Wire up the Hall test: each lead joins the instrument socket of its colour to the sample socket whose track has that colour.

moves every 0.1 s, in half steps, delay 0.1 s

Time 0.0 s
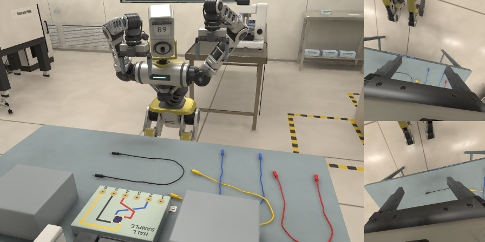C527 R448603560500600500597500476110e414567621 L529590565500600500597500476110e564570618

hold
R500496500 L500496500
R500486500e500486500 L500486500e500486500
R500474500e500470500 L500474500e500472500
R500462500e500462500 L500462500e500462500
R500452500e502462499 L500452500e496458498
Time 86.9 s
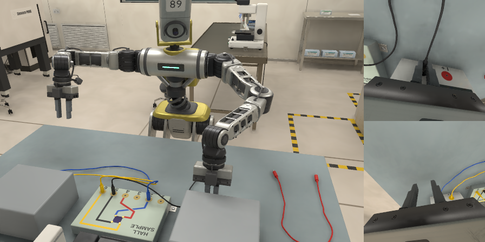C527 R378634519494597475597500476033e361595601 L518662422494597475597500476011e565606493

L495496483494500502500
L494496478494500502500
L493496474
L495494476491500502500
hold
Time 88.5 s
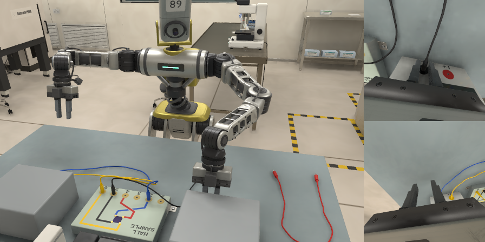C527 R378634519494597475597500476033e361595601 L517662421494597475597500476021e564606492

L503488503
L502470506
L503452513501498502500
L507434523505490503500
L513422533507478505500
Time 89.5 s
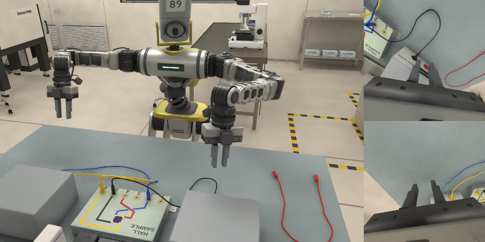C527 R377634519494597475597500476033e361595601 L525631436494599487595509531021e574594495

L555460566527410503500
L563478572525410502500e552484532
Re500500500 L569490573526408499500e561482542
L576498566526408493500e557484543
L580500555526410490503e547486539
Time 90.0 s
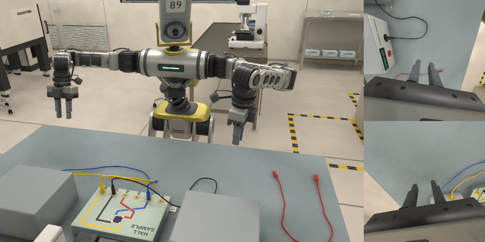C527 R378633519494597475597500476033e361595600 L542623454495600507538495593021e587590503

L585504537525410486500e535492531
L588508519524412482503e523488523
L586522507524412479500e514494517
L578536504524412476503
L565558502523414472500
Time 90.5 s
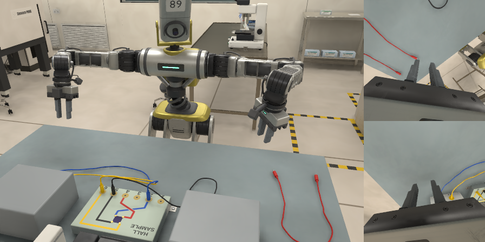C527 R377634519494597475597500476033e361595601 L566627462496596527453475585029e596587512

L552576502522416467500
L545584503521418463500
L539586505521422463504
L529582509518434466500
L519574513515448471500
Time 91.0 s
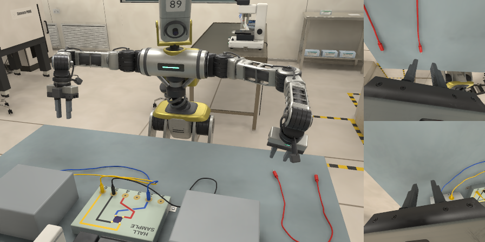C527 R378634519494597475597500476033e361595601 L579649463498589545403487520033e594593509

L510562515508466479500
L503550513504482489500
L501532510
L500516506500498500500
hold
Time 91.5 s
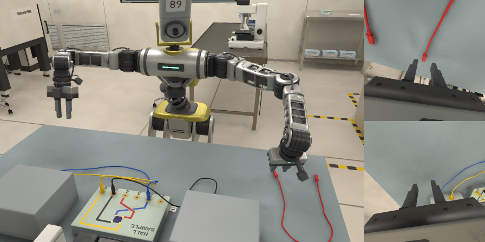C527 R378634519494597475597500476033e361595601 L581662466498587550400500497033e593599508

L500502500
hold
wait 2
L501508504500500500497
L501516510
L501528513
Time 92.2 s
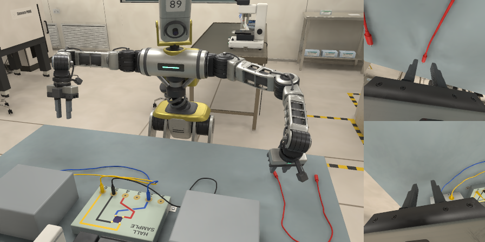C527 R377634519494597475597500476033e361595601 L581663466498587550400500497033e593600508

L502534511500500500496
L502526509
L501514504
L500506503
hold
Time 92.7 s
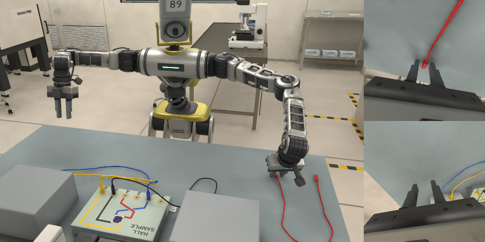C527 R378634519494597475597500476033e361595601 L581670469498587550400500497026e594602510

hold
L500500500500500500474
hold
hold
hold
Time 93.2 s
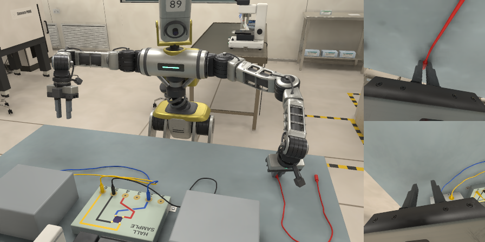C527 R378634519494597475597500476033e361595601 L581670469498586550400500497010e594602510

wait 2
L500494500
L500484500
L499464498497500500500e508476506
L497444497496500498500e511470509
L489422491489500499500
L480408483482500497500
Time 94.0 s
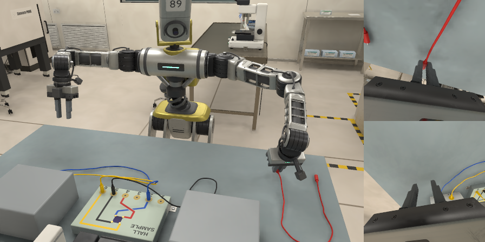C527 R378634519494597475597500476033e361594601 L581663469499587548400500497010e596598511

L464400473473500497500
L446402462468498496500
L426416455465498496500
L410436454465500496500
L394462452465500496500
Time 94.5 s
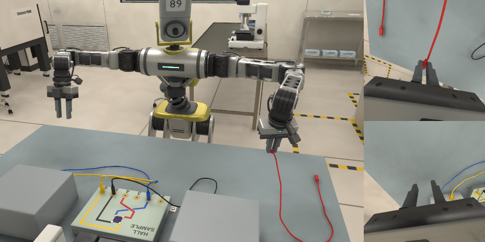C527 R378634519494597475597500476033e361594601 L569637461501597524400502496010e598589513

L381482452465498496500
L374494453463498498500e454484463
L370498454463500498500e445482461
L370500457463500498500
L370500457463498498500
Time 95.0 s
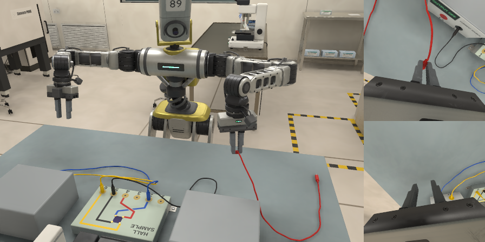C527 R378634519494597475597500476033e361594601 L536631448505599489400504494010e585585503

L369498466463498500500
L369498474463500500500
L368498485463500498500
L367496494463498498500
L365494501462498499500e391488484
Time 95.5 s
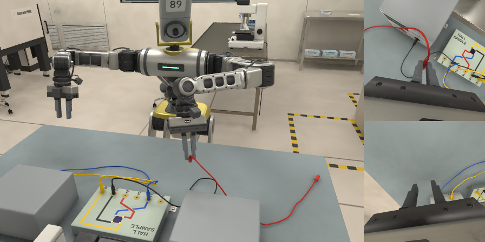C527 R378634519494597475597500476033e361595601 L499631440507590456400504492010e562583492

L368496504462500499500
L375504509462500499500
L384520513465500499500
L406540513465500499500
L427558511466500498500
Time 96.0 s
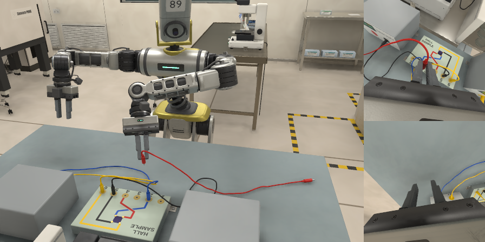C527 R377634519494597475597500476033e361595601 L464632441509569428401502490010e530583491

L452568497473500500500
L470570481480500501500
L483562472489502499500
L491546471494502500500
L497528479
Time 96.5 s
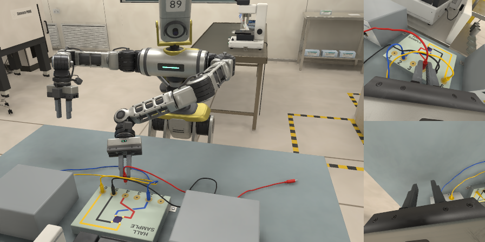C527 R378634519494597475597500476033e361595601 L451649439509551414401500490010e513596495

L498516489
hold
L502502499
hold
hold
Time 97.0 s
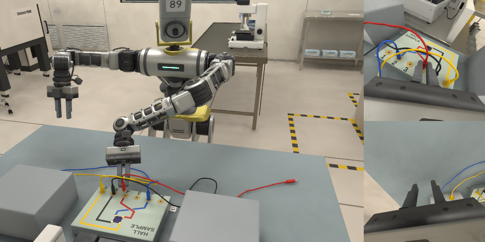C527 R377634519494597475597500476033e361595601 L450653436509550414401500490010e511600496

hold
L502504499
L503510497
L503514497
L502514499
L498512501
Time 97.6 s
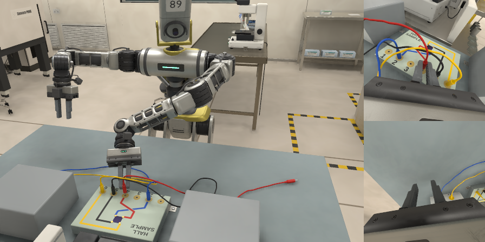C527 R378634519494597475597500476033e361595601 L451655436509550414401500490010e512601496

L500516500
hold
hold
L502506499
hold
hold
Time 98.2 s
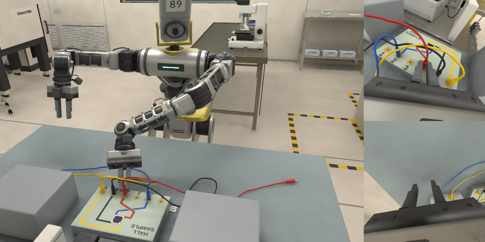C527 R378634519494597475597500476033e361595601 L450657436508550414401499490010e511602496

L501510502504500499500
L501516502
L503522503504500499500
L503526503
L503530503507500499500
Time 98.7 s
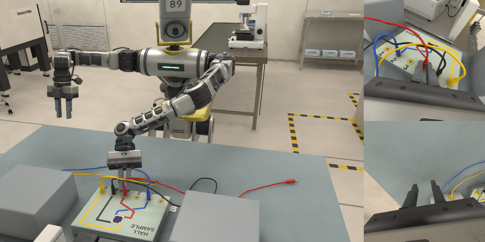C527 R378634519494597475597500476033e361595601 L450658436508550414401499490010e511603496

L503530503
L503530503
hold
L501520502
L503510500504498499500
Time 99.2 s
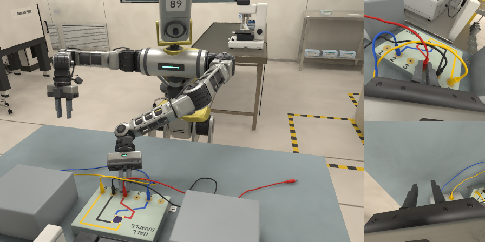C527 R378634519494597475597500476033e361595601 L450659436508549413401499490010e511604496

L502504499
L502502499502500499511
L502500499
L502500499500500500500
hold
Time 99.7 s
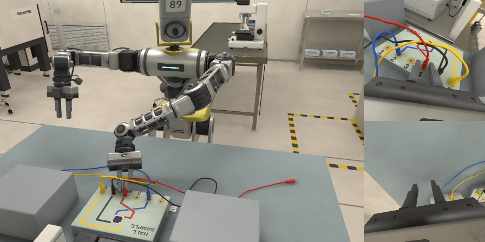C527 R378634519494597475597500476033e361595601 L451659436509550414401500490021e511603496

hold
hold
L500496503
L498492510
L497480524e499476498
L498468537e505468496
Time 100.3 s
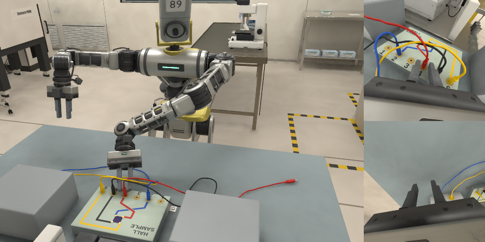C527 R378634519494597475597500476033e361595601 L450657437509550414401500490021e511603496

L497446548502500499500
L501426552505500493500
L513406545509502486500
L527400534516506478500
L551404522522508470500
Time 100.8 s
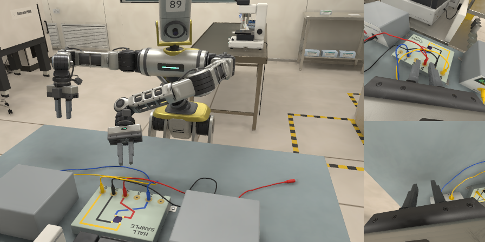C527 R377634519494597475597500476033e361595601 L452638450511553416401507492021e514590495

L574416512528510465500
L597442505529512464500
L617468504531512465500
L630488503534514465500
L636498503535516467500
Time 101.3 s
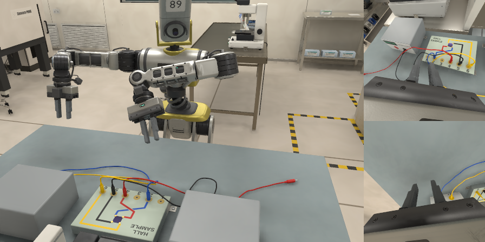C527 R378634519494597475597500476033e361595601 L477622453522568430408539509021e533574493

L636502503535516470500e610484510
L639504504535516470500
L639504504536518471500
L637504505537520476503
L636502506538520477500
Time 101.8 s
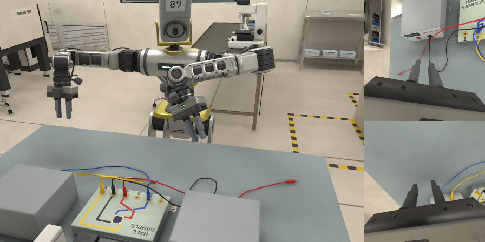C527 R377634519494597475597500476033e361594601 L515622454533580450426555539022e564571496

L636502506538520477500
L634502505537522478500
L634504505538522480503e571512547
L633508506541522483500e562514547
L623516507541524486503e551520540
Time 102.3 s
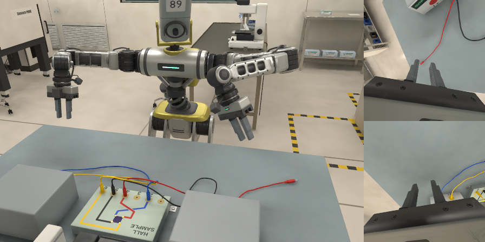C527 R378634519494597475597500476033e361595601 L552623455541587473447547571027e588575508

L609540506539524487500
L595564505540524489500
L578588507542524490500
L565602507539522493503
L553602506534520497500
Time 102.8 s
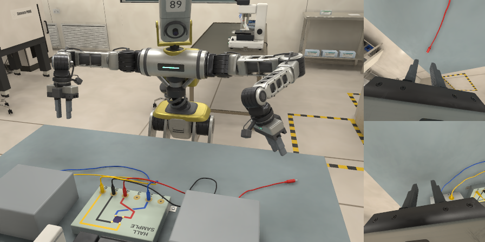C527 R378634519494597475597500476033e361595601 L579640457547588498470518594034e598582515

L543594507527516498500
L531576505517510498500
L520556504510506499500e493508492
L510532502e496502495
L506516500
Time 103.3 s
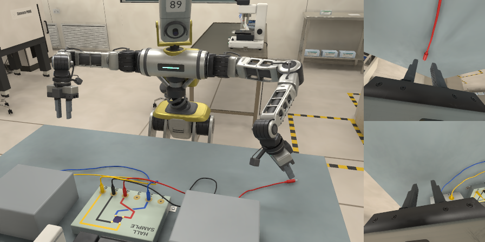C527 R378634519494597475597500476033e361595601 L588661459549587510480500598033e596589512

hold
hold
hold
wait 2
L504510502500500500497
L508518503500500500493
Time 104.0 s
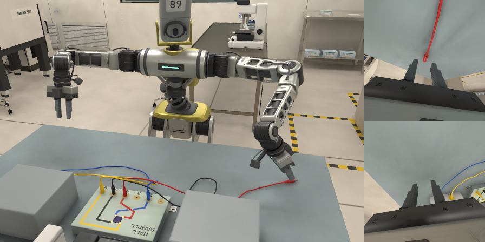C527 R378634519494597475597500476033e361595601 L589662459549587509480500598033e596589512

L511528504500498500500
L511534504
L508526501
L506514500
L501506502500500500500
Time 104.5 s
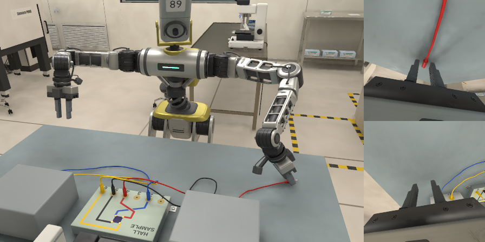C527 R378634519494597475597500476033e361595601 L592669459549587510479500598026e596592511

hold
hold
L500500500500500500474
hold
hold
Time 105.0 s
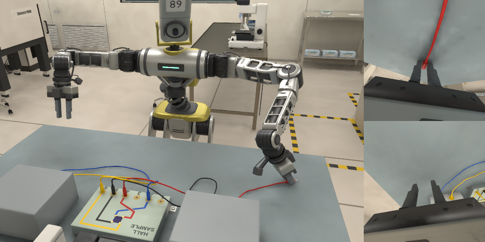C527 R378634519494597475597500476033e361595601 L592670459549587510479500598011e596592511

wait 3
L497496500
L493488498
L486470496501502502500
L479452494503506503500
L471438494504520507500
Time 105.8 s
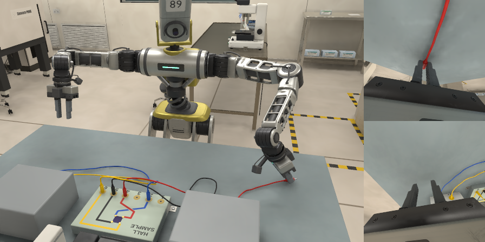C527 R378634519494597475597500476033e361595601 L590667459549587510480500598011e596591511

L461430489505538514500
L452432481507556520500
L441442472508572522500
L426460464504584520500
L413476459500590518500
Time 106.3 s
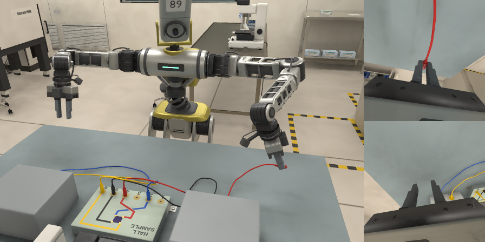C527 R378634519494597475597500476033e361595601 L578649455537593496523495597011e599586515

L407490454496590514500
L403502452492590509500
L408516456488592505500
L415526457484592500500e487508485
L428538457480586499500e488510486
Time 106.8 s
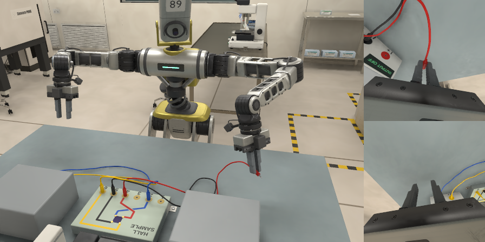C527 R377634519494597475597500476033e361595601 L553648443511595470589503545011e595586511

L442548455478578496500
L461546449479562494500
L471538443482544495500
L481528445489526496500
L489520454496510498500
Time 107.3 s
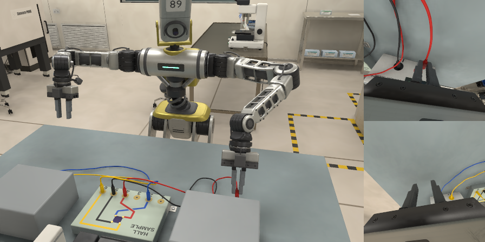C527 R378634519494597475597500476033e361595601 L538658429489588453598501481011e591590506

L495512470
L497506484500500500500
L499502493
hold
hold
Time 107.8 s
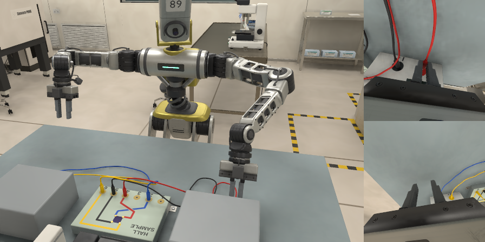C527 R378634519494597475597500476033e361595601 L536661422488587452597500476011e586592502

hold
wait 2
L499500496
L496500493
L495500488
L497500487
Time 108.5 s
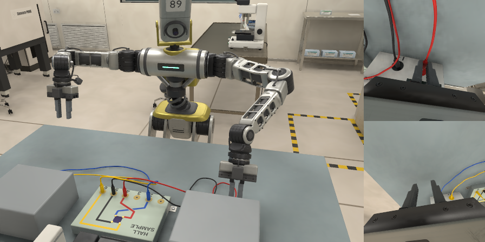C527 R378634519494597475597500476033e361595601 L535662421488587452597500476011e585593502

L497500487
L497498487
hold
hold
L500500497
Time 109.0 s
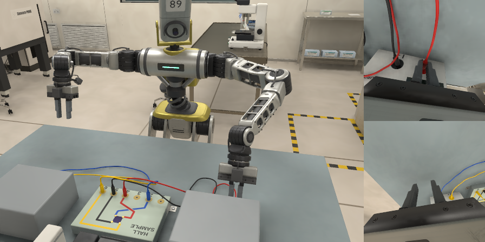C527 R378634519494597475597500476033e361595601 L535661418488587452597500476011e582593500

hold
L499500496497500500500
L498498491
L497498487496500501500
L497496484
L494496481496500501500
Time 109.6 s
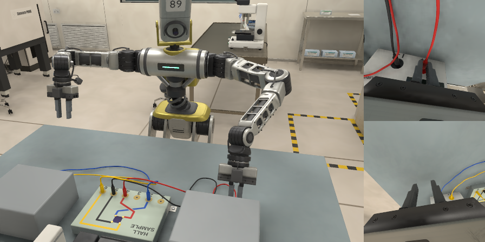C527 R378634519494597475597500476033e361595601 L535662418488586451597500476011e582593500

L494494478494500502500
L493494477
hold
hold
L498496489496500501500
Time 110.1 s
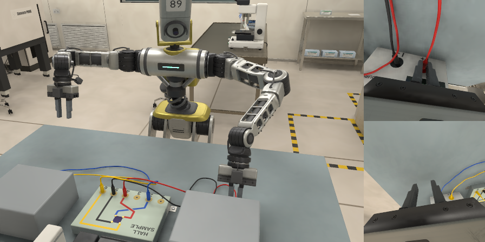C527 R378634519494597475597500476033e361595601 L534662416488587452597500476011e581594499

L499498496497500500500
L500500500500500500500
L501500502500500500510
hold
hold
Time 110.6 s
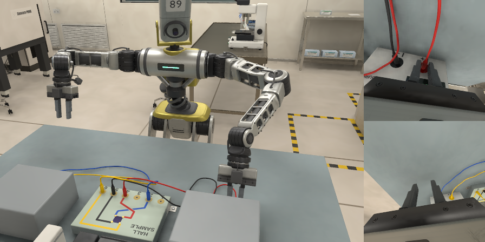C527 R377634519494597475597500476033e361595601 L534662416488587452597500476021e581593499

hold
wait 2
L500496503
L501488507
L505472514
L507456523
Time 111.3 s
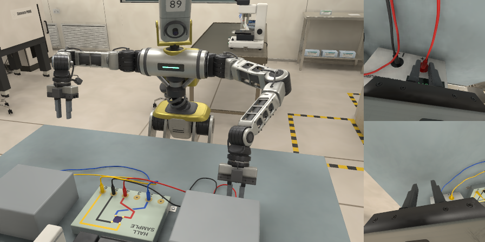C527 R378634519494597475597500476033e361595601 L535660417488587452597500476021e582593500

L509438537e535468528
L511422549501500502511e543464537
L516414563e548466546
L519414574502500499524
L518426572
